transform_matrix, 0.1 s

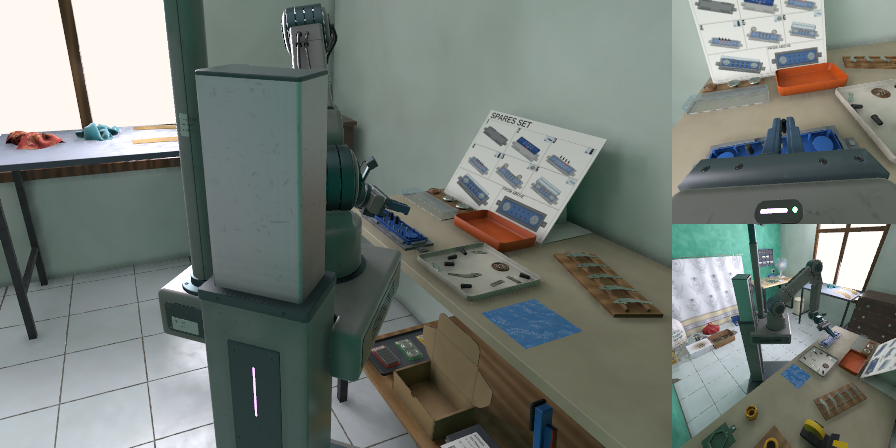R 496 -67 70, 56 -74 -37, -80 -60 0, 7. Base. Camera -671 -270 533, 87 29 -40, 33 -95 2
matrix: 0.220 -0.800 0.558 0.496 -0.299 -0.600 -0.742 -0.067 0.928 -0.004 -0.372 0.070; gripper: 0.007
base: 0.000 0.000 0.000

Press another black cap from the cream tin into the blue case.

matrix: 0.197 -0.732 0.652 0.499 -0.212 -0.681 -0.701 -0.061 0.957 0.001 -0.289 0.051
